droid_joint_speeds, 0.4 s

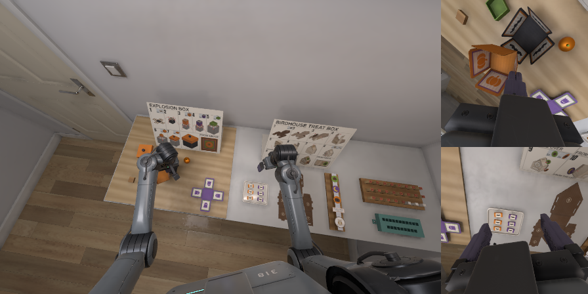R joints -12 -1 7 111 2 -99 -10, 359 -293 202, 0 0 -100, 0 -100 0, 94. L joints 13 4 -9 80 -55 -102 72, 457 217 178, -5 28 -96, 16 -94 -29, 0. Torso joints 762. Base. Camera 215 -11 989, 35 -7 -93, -20 -98 0

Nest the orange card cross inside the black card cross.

[0.00, 0.00, 0.00, 0.00, 0.00, 0.00, 0.00, 0.00, 0.32, 0.18, -0.47, -0.26, -0.37, 0.41, -0.29, 1.00, 0.000, 0.000, 0.000, 0.000]
